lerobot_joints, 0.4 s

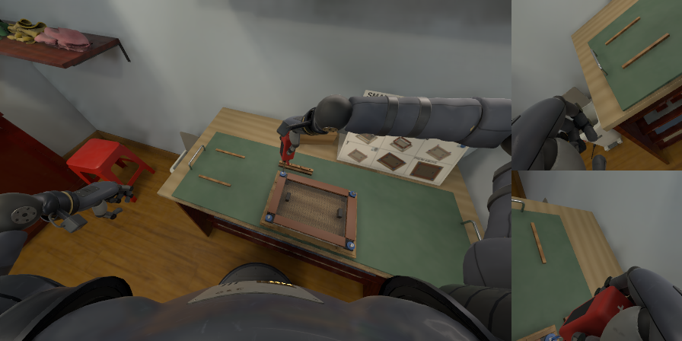R joints 96 46 -102 119 57 -61 63, 517 -110 1034, 0 0 -100, 93 36 0, 34, tips 25 23 124, 21 73 126, 2 71 125, -13 60 120, -28 67 109. L joints -41 47 43 132 -112 69 170, 335 403 957, 0 -1 -100, -96 30 0, 8, tips 17 -30 107, 18 -63 108, 6 -44 74, -10 -40 66, -21 -39 59. Torso joints 753. Base. Head 0 55. Camera 123 -1 1454, 57 0 -82, 0 -100 0
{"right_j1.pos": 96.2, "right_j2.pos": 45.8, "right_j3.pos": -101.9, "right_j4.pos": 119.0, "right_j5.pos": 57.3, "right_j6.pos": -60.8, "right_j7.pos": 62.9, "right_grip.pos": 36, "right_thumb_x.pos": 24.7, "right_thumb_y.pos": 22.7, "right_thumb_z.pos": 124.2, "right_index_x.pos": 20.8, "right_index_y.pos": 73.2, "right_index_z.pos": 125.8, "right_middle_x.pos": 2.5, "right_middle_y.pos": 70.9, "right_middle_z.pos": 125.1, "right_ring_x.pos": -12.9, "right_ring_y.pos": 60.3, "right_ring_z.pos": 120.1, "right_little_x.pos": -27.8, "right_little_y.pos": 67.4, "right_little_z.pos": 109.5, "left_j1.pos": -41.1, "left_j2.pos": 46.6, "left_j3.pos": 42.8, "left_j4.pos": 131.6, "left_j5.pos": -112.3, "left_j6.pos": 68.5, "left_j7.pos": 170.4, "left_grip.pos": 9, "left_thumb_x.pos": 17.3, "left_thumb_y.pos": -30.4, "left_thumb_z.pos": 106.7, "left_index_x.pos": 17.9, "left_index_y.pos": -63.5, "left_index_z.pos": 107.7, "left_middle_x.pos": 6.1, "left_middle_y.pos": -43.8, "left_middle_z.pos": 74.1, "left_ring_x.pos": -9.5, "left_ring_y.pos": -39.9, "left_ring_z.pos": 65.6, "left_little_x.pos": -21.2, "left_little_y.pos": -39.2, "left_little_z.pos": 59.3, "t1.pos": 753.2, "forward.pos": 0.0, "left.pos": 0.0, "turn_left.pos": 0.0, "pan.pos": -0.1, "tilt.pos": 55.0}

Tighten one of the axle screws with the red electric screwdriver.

{"right_j1.pos": 96.6, "right_j2.pos": 48.6, "right_j3.pos": -101.8, "right_j4.pos": 116.0, "right_j5.pos": 68.3, "right_j6.pos": -51.1, "right_j7.pos": 39.2, "right_grip.pos": 18, "right_thumb_x.pos": 25.1, "right_thumb_y.pos": 60.8, "right_thumb_z.pos": 108.4, "right_index_x.pos": 20.0, "right_index_y.pos": 45.9, "right_index_z.pos": 116.8, "right_middle_x.pos": 3.2, "right_middle_y.pos": 59.1, "right_middle_z.pos": 120.8, "right_ring_x.pos": -11.9, "right_ring_y.pos": 60.4, "right_ring_z.pos": 120.0, "right_little_x.pos": -27.7, "right_little_y.pos": 67.2, "right_little_z.pos": 109.4, "left_j1.pos": -41.2, "left_j2.pos": 46.6, "left_j3.pos": 42.9, "left_j4.pos": 131.6, "left_j5.pos": -112.2, "left_j6.pos": 68.6, "left_j7.pos": 170.4, "left_grip.pos": 8, "left_thumb_x.pos": 17.2, "left_thumb_y.pos": -30.5, "left_thumb_z.pos": 106.7, "left_index_x.pos": 17.6, "left_index_y.pos": -63.4, "left_index_z.pos": 107.6, "left_middle_x.pos": 6.0, "left_middle_y.pos": -44.0, "left_middle_z.pos": 74.3, "left_ring_x.pos": -9.8, "left_ring_y.pos": -40.2, "left_ring_z.pos": 65.2, "left_little_x.pos": -21.5, "left_little_y.pos": -39.7, "left_little_z.pos": 58.8, "t1.pos": 753.2, "forward.pos": 0.0, "left.pos": 0.0, "turn_left.pos": 0.0, "pan.pos": -0.1, "tilt.pos": 55.0}
